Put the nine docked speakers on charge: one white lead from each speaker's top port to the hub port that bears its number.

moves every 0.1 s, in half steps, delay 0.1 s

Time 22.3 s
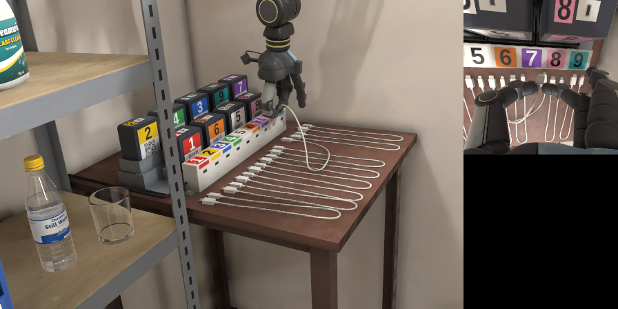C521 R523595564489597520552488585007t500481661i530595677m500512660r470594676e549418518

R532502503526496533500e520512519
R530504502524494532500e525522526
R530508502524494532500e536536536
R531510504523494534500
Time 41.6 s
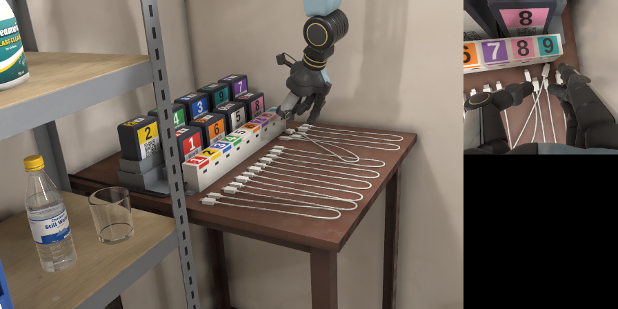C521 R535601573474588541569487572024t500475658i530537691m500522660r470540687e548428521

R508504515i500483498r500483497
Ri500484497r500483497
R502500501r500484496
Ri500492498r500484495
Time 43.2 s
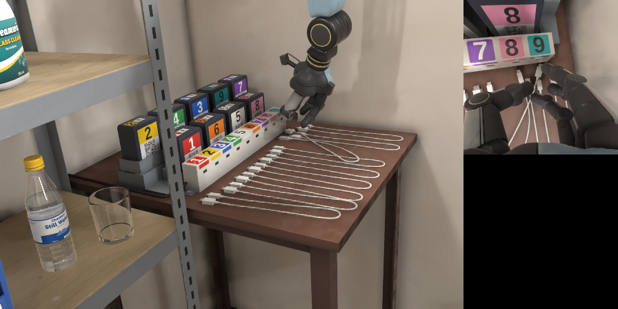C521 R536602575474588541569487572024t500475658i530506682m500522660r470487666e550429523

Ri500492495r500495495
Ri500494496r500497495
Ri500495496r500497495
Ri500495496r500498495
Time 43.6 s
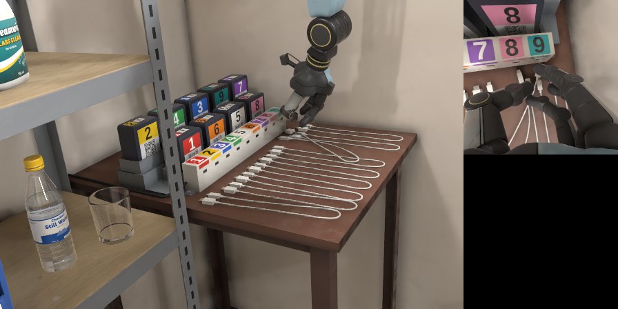C521 R536602575474588541569487572024t500475658i530495677m500522660r470481660e550429523

Ri500496496r500498495
Ri500496496r500498495
Ri500496496r500498495
Ri500496496r500498495
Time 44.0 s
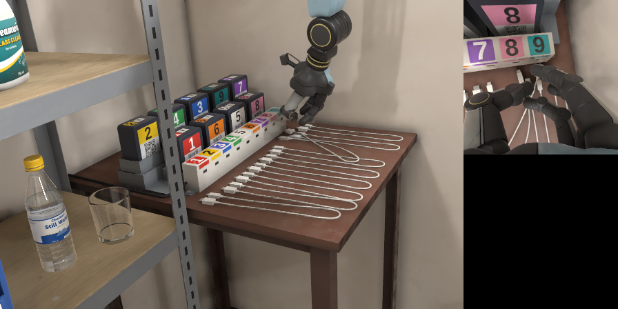C521 R536602575474588541569487572024t500475658i530489671m500522660r470477652e550429523

Ri500497496r500498495
Ri500497496r500498495
Ri500497496r500499495
Ri500497496r500499495
Ri500497496r500499495
Ri500497496r500499495
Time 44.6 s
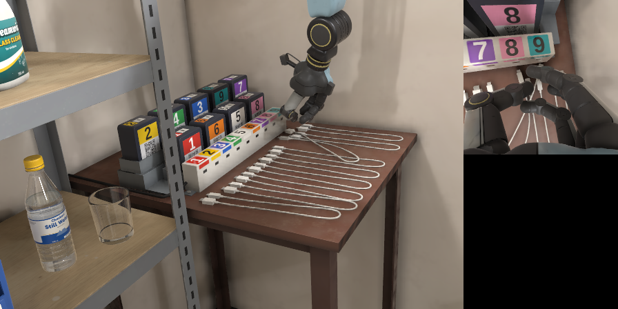C521 R536602575474588541569487572024t500475658i530482663m500522660r470474641e550429523

Ri500498496r500499495
Ri500498496r500499495
Ri500498496r500499495
Ri500498496r500500495
Ri500498495r500500495
Ri500498495r500500495
Ri500498495r500500495
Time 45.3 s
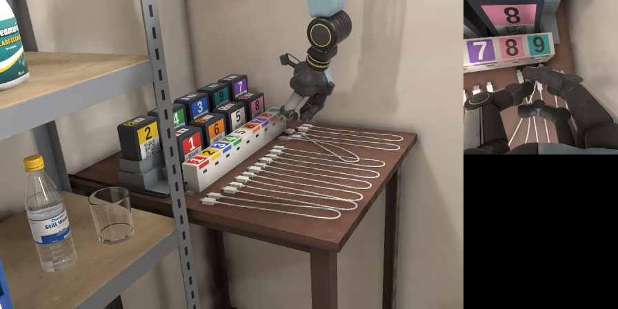C521 R536602575474588541569487572023t500476658i530479656m500522660r470473633e550429523

Ri500498495r500500495
Ri500498495r500500495
Ri500499495r500500495
Ri500499495r500501495
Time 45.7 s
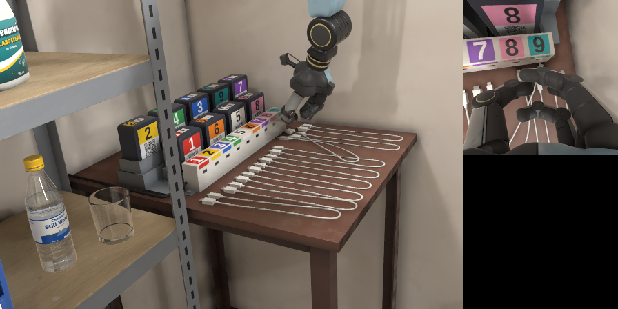C521 R536602575474588541569487572024t500475658i530476646m500522660r470474624e550429523

Ri500499495r500501495
Ri500499495r500501495
Ri500499495
Ri500499495
Ri500499495
Ri500499495
Ri500499495
Ri500500495
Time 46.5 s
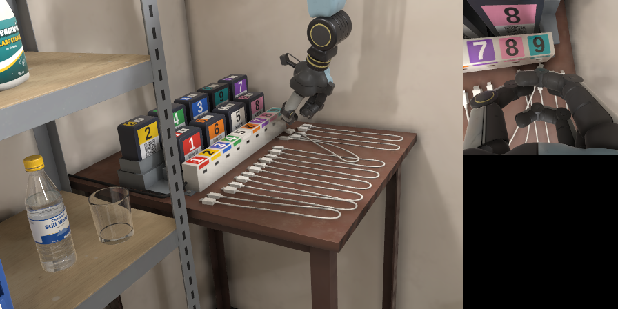C521 R536602575474588541569487572024t500475658i530473635m500522660r470475619e550429523

Ri500500495
R496506503499500497500i500500495
R492516507496500496500i500500495
R487528512491502491500i500500495
R484540519487502487500i500500495
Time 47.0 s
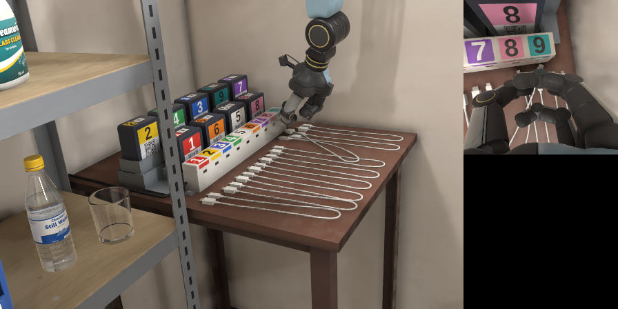C521 R536604576475588540568487572024t500475658i530473630m500522660r470475619e550430523

R483544516488502487500i500501495
R487540513i500501495
R493532505i500501495
R494522504i500501496
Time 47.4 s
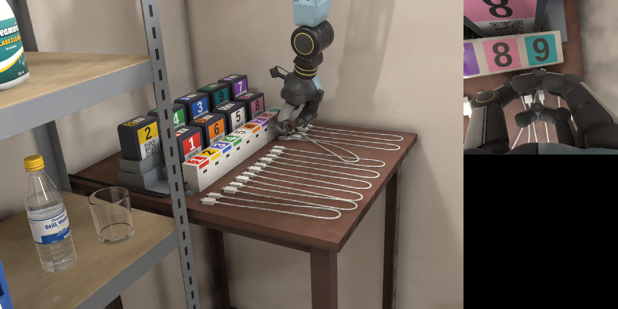C521 R533613579483593533568487572024t500475658i530474622m500522660r470475619e550438525

R496516503
hold
hold
hold
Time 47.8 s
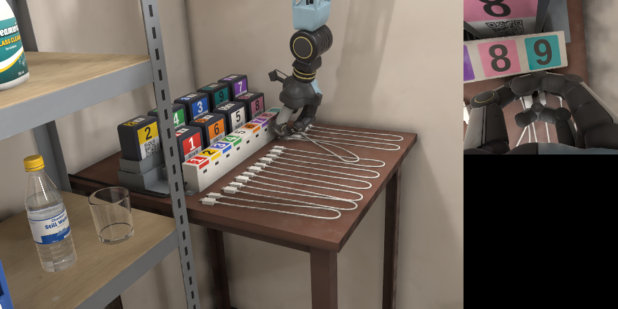C521 R532614579481593533568488572022t500476657i530475619m500522660r470475619e552439526

hold
hold
hold
hold
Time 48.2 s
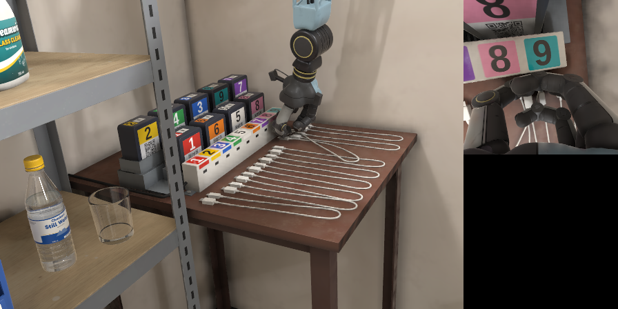C521 R532613580481593532568489572022t500477656i530475619m500522660r470475619e553439527

hold
hold
hold
hold
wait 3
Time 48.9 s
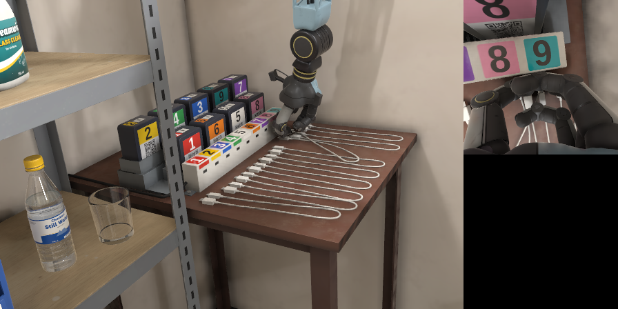C521 R532614580481593532568489572023t500476657i530475619m500522660r470475619e553439527

R504508497
R502504496
R499502493
R497500487
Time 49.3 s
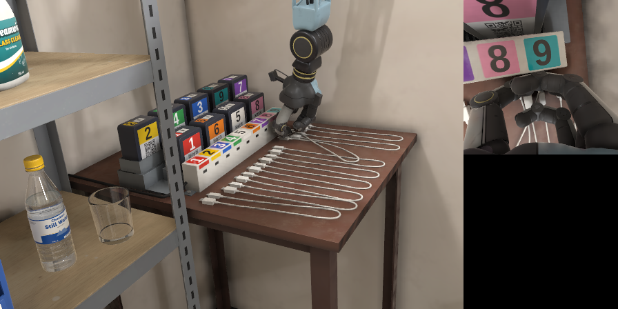C521 R532614580481593533568488572022t500476656i530475619m500522660r470475619e552439526

R495504479
R492504476
R491502473
R489502472
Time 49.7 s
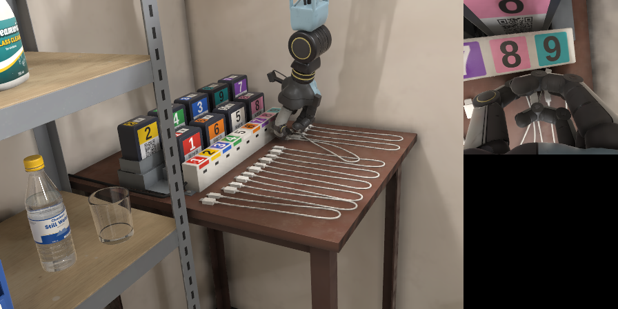C521 R531613575482593533568488572022t500477657i530475619m500522660r470475619e547438523

R488504474
R491502478e472502479
R495500484e478498482
R497496492
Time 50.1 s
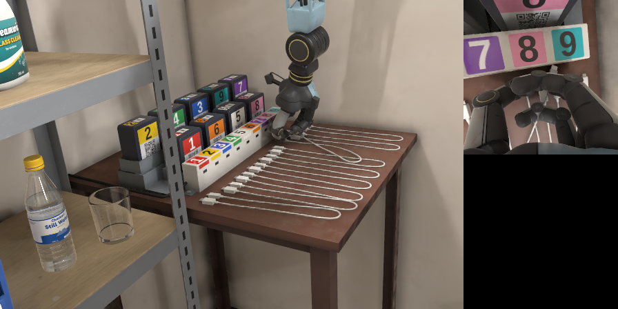C521 R529613571482592533568487572021t500478657i530475619m500522660r470475619e544438520

R502486496
R506478501
R513472509
R523476516
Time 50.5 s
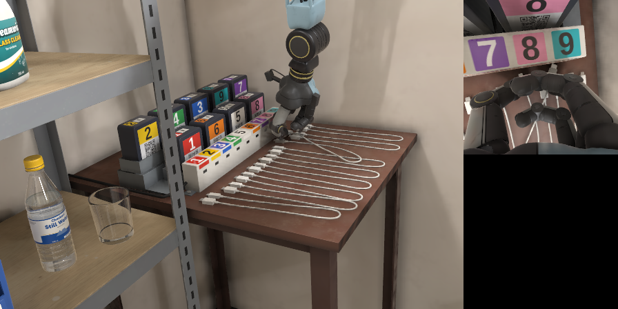C521 R529610571482592534568487572024t500475658i530475619m500522660r470475619e543436519

R530484521
R530490526
R519494521
R512498513
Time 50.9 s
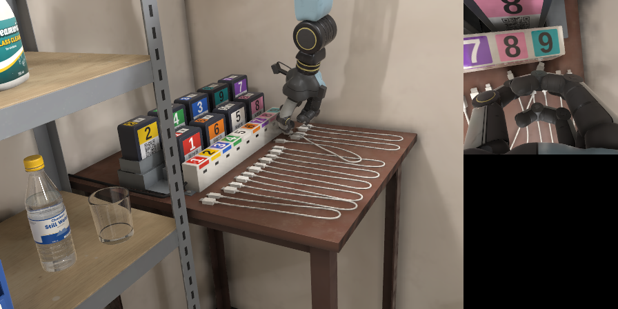C521 R535607576482592534568487572024t500475658i530475619m500522660r470475619e550432523

hold
hold
R502500501
hold
hold
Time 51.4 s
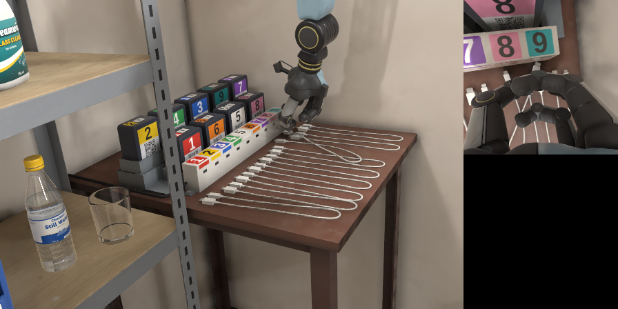C521 R536607577482592534568487572024t500475658i530475619m500522660r470475619e551432524

hold
hold
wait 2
R491508500
R484516501
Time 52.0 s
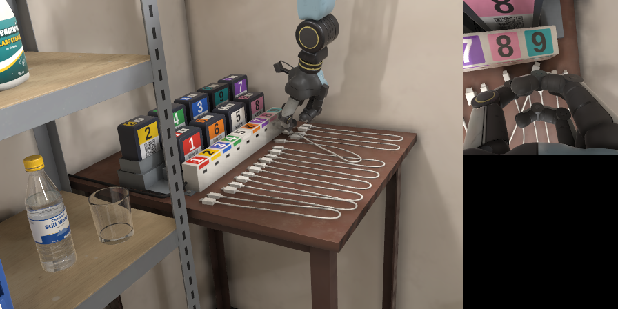C521 R536607577482592534568487572024t500475657i530475619m500522660r470475619e551432524

R477526502
R478528505
R485526504
R489518504
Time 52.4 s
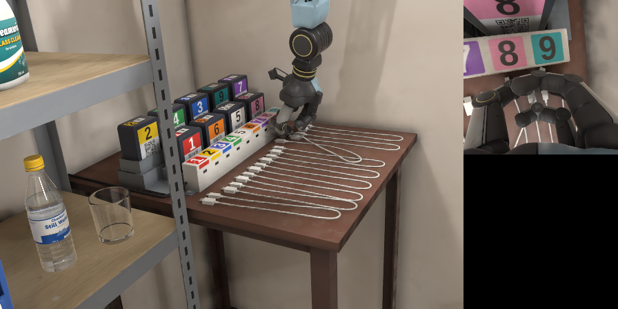C521 R532613577482593534568487572024t500475658i530475619m500522660r470475619e549437523

R494514499
R496516496
R498516495
hold
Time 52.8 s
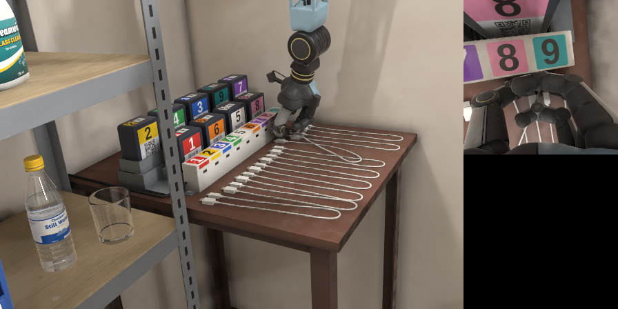C521 R530614578481593533569488572021t500478656i530475619m500522660r470475619e550439525

R500512496
hold
hold
hold
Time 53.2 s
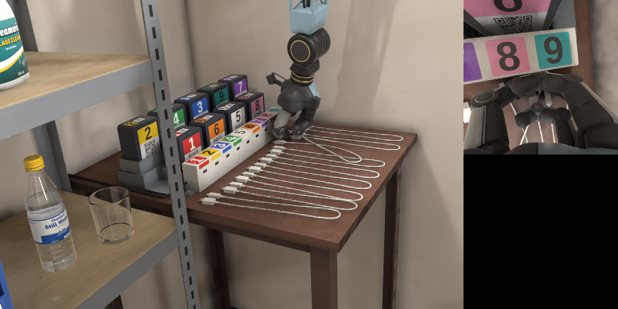C521 R530615577482593533568488572022t500477656i530475619m500522660r470475619e548440524

hold
hold
hold
Rm500494502
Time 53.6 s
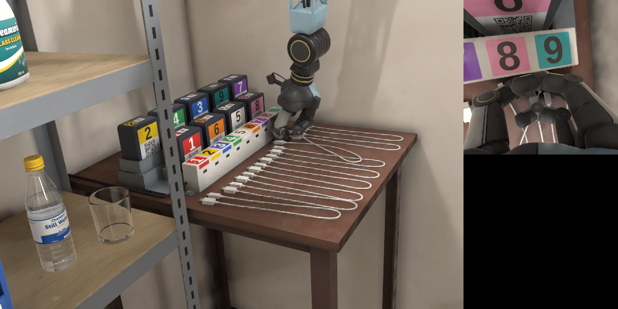C521 R530615577482593533568488572022t500477657i530475619m500522660r470475619e548440524

hold
Rm500488494
Rm500488494
Rm500488493
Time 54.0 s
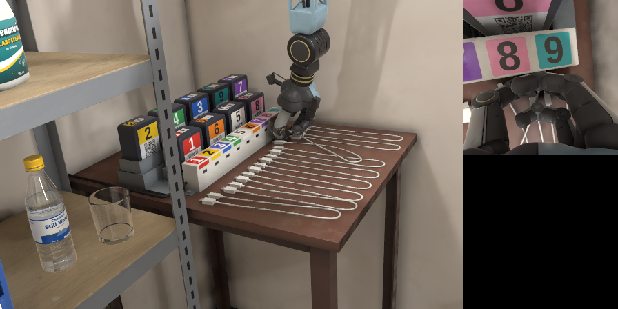C521 R530615577482593533568487572014t500477657i530475619m500514659r470475619e548440524

Rm500489493
Rm500489493
Rm500490493
hold
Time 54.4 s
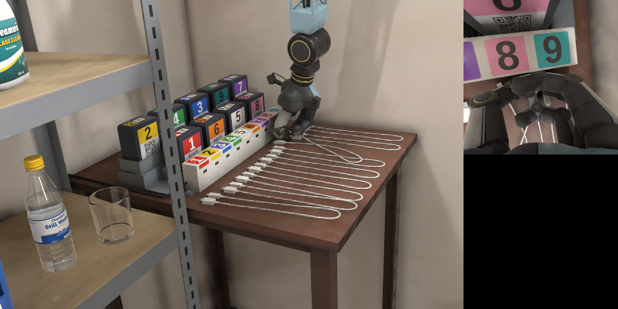C521 R531615577482593534568487572012t500475657i530475619m500511656r470475619e548440524

Rm500492495
Rt500501501
hold
hold
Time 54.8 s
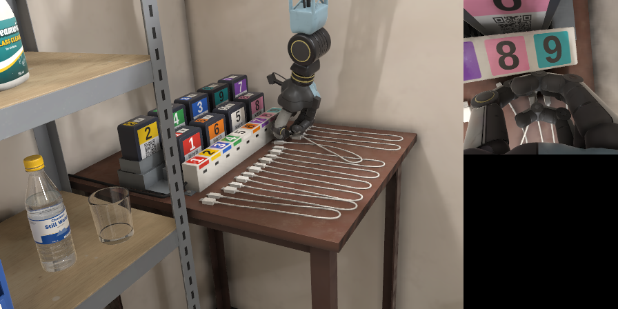C521 R531615577482593533568487572012t500474657i530475619m500510656r470475619e548440524

R499494497m500493496
R500482496
R504464488502498501500
R509450478504496502500m500495497e491450482
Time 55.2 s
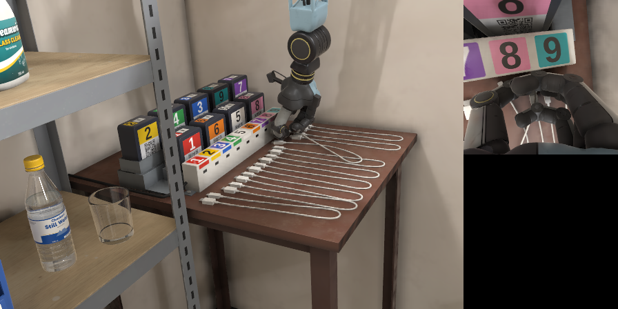C521 R531612576482592534568487572011t500473658i530475619m500508655r470475619e548437523

R512446459506492505500e487446478
R508450444507490508500t500503498e482450473
R505466445505490507500
R501482458504492506500
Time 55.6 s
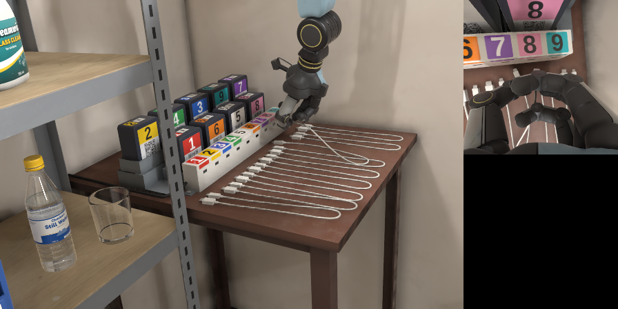C521 R532602567476590536564487576011t500473658i530475619m500508655r470475619e545427518

R500494478503496504500
hold
hold
hold
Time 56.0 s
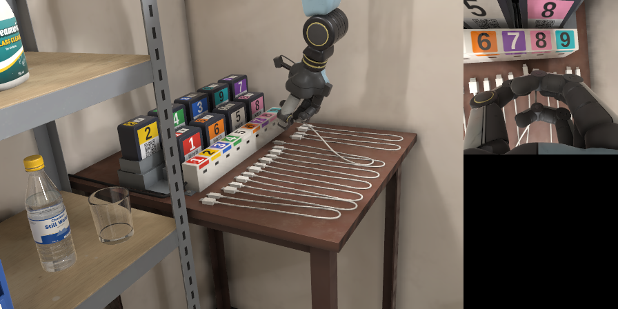C521 R532601564473589537563487576012t500473658i530475619m500508655r470475619e544426517

Ri500502507r500502508
Ri500505510r500505510
Ri500505510r500505510
Ri500506510r500506510
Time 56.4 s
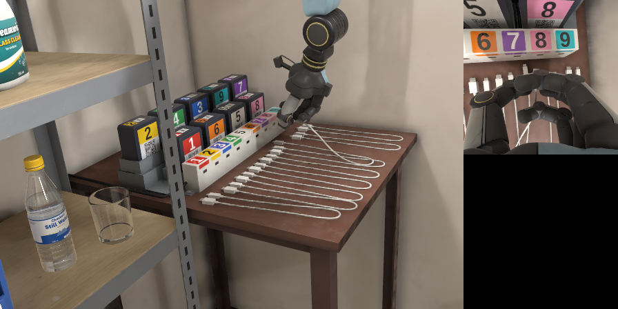C521 R532601564473589537563487576011t500473658i530478628m500508655r470478628e544426517

Ri500507510r500507510
Ri500507510r500507510
Ri500508510r500508510
Ri500508509r500508510
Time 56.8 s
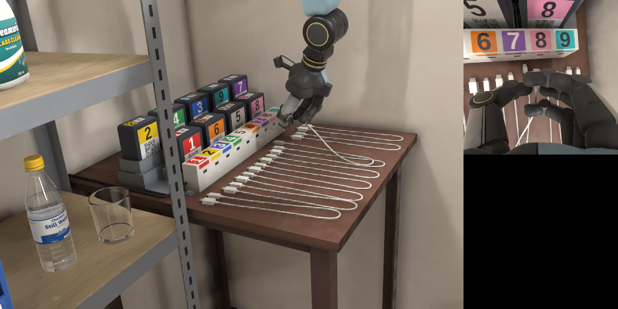C521 R532601564473589537563487576011t500474658i530486639m500508655r470486639e544426517

Ri500509509r500509509
Ri500509509r500509509
Ri500510509r500510509
Ri500510508r500510508
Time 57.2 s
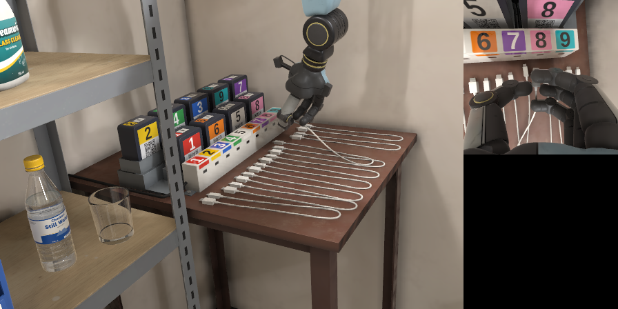C521 R532601564473589537563487576011t500473657i530496650m500507654r470496651e544426517

Ri500511508m500495497r500511508
Ri500511507m500494496r500511507
hold
Rt500503498i500512506r500512507
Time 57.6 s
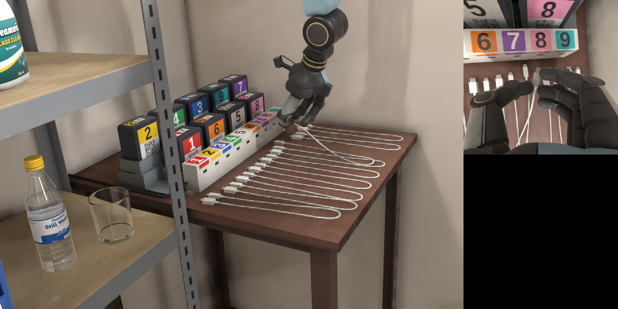C521 R532601564473589537563487576004t500475661i530509659m500502651r470508659e544426517

Rt500501496i500512506r500513506
Ri500513506r500513506
Ri500513505r500513505
Ri500514505r500514504
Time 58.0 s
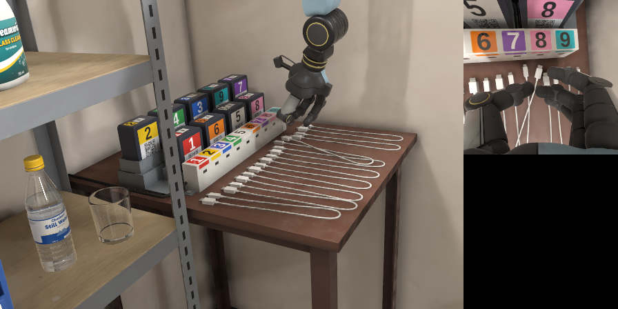C521 R532601564473589537563487576001t500476657i530523666m500501650r470523666e544426517

Ri500514504r500514504
Ri500514503r500514503
Ri500514503r500514503
Ri500515502r500515502
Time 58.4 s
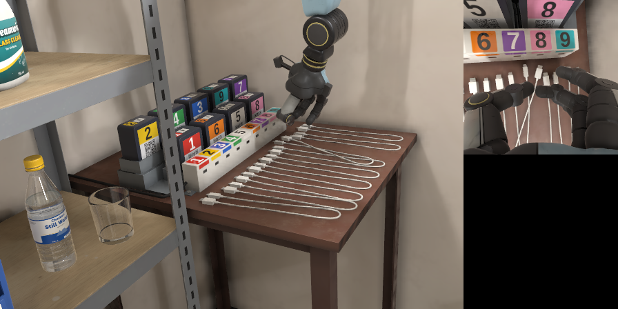C521 R532601564473589537563487576001t500476657i530539670m500501650r470539671e544426517

Ri500515501r500515501
Ri500515501r500515501
Ri500515500r500515500
Ri500515499r500515499
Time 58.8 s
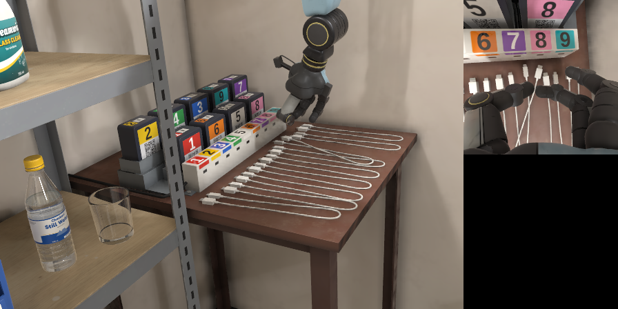C521 R532601564473589537563487576001t500476657i530555672m500501650r470555672e544426517

Ri500515499r500515499
Ri500514499r500515498
Ri500511499r500512499
Ri500509500r500509499
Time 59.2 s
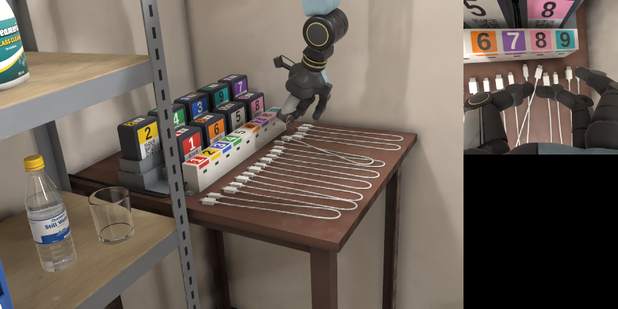C521 R532601564473589537563487576001t500476657i530574671m500501650r470574671e544426517

Ri500507500r500507500
Ri500506500r500506500
Ri500506500r500505500
Ri500506500r500505500
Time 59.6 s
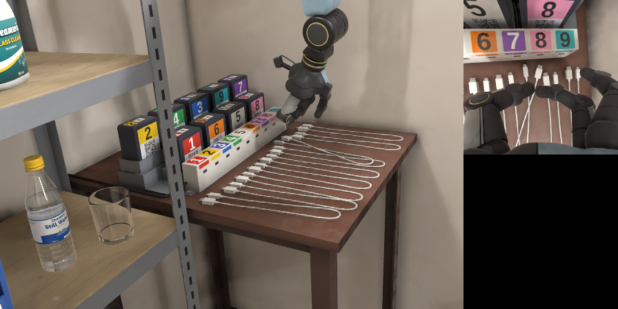C521 R532601564473589537563487576000t500478655i530581671m500501650r470581671e544426517

Ri500505500r500505500
R501500498t500501502i500516498m500514510r500516499
R504506491500506500500t500504502i500536488m500518510r500536489
R508512484500514500500t500501501m500517508
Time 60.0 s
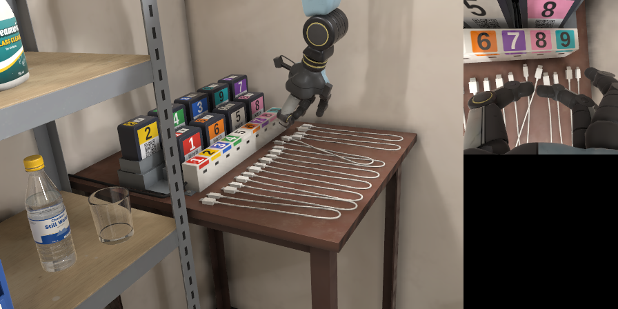C521 R533601563474589537564487576010t500477657i530601669m500510658r470601669e544427517

R512516477500522500500
R512514477501528498500r500506496
R508510484501522498500i500504498m500502500r500505496
R502504492i500504498
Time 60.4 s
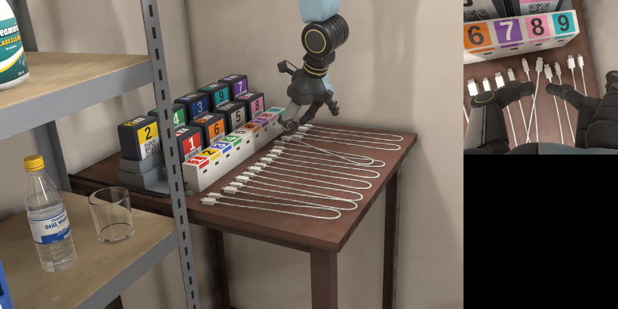C521 R535604559480589541575487564019t500478657i530622659m500519660r470622659e537430512

R501500498500502500500i500503498
R502500501
hold
hold
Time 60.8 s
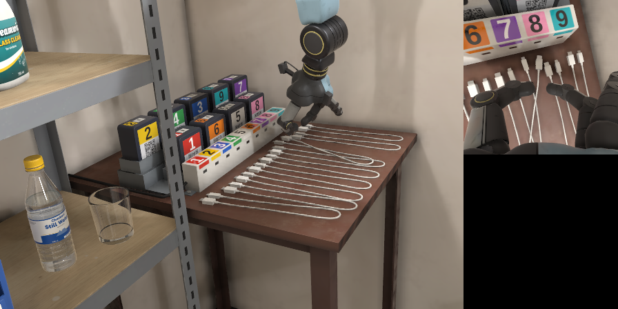C521 R535605559481589541576487564020t500477658i530625657m500520660r470625657e537430512

hold
R504520502
R505540503
R505548503e496552509
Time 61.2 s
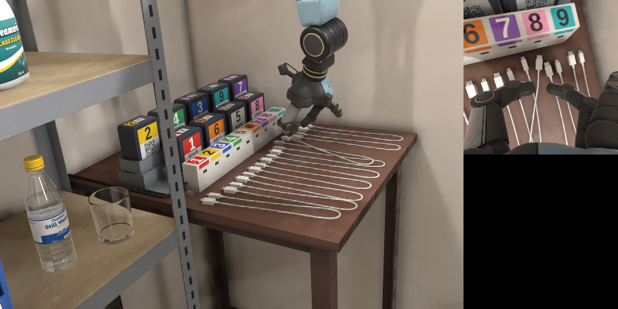C521 R535607559481589541576487564020t500477658i530625657m500520660r470625657e537431513

R500540504e492542503
R500530500
R497520501
R496510504
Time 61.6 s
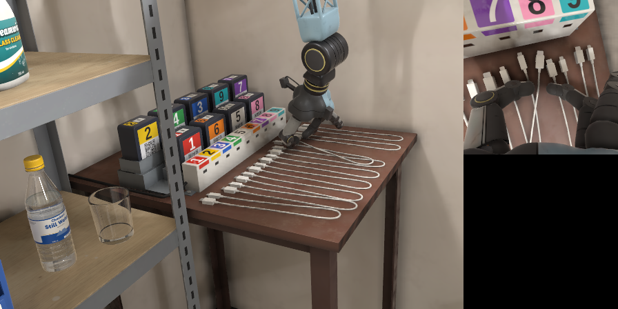C521 R535615560481589541576487564020t500477657i530625657m500520660r470625657e536439514

R493506510t500500501
R489504513t500500502
R487504513t500499503
R486502515
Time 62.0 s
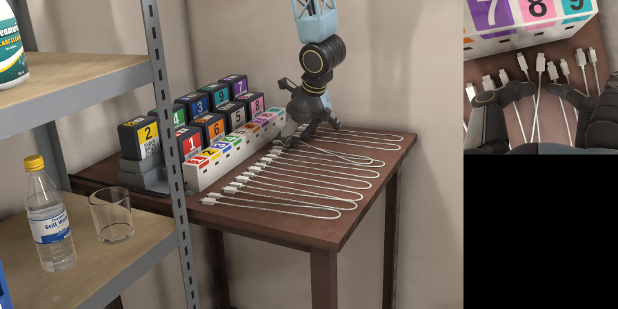C521 R534615561481589541576487564017t500480656i530625657m500520660r470625657e536440514

R487502513t500497504
R487502513t500496504
R485504513t500496504
R481504515t500495505
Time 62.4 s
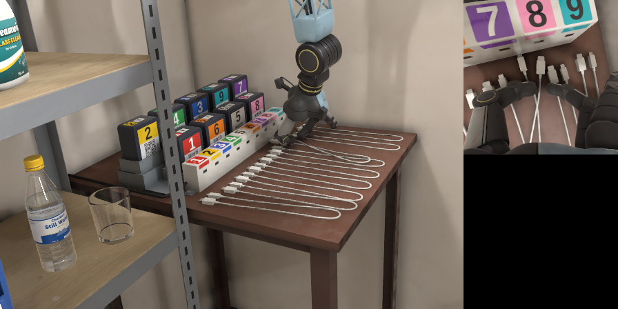C521 R532615563481589541576487564016t500481656i530625657m500520660r470625657e536440514

R481506515t500494505
Rt500493505
Rt500492506
hold
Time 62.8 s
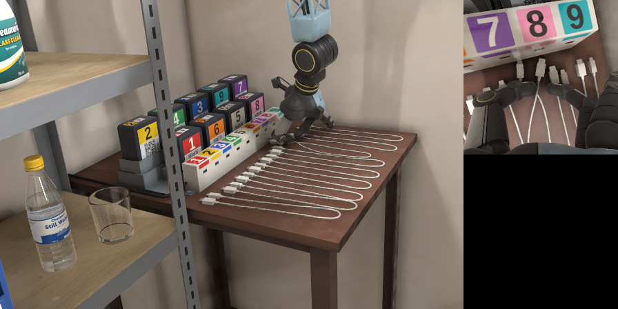C521 R531615565481589540576487564016t500481656i530625657m500520660r470625657e537441515

Rt500491506
hold
Rt500490507
Rt500490507
Rt500489507
Rt500489507
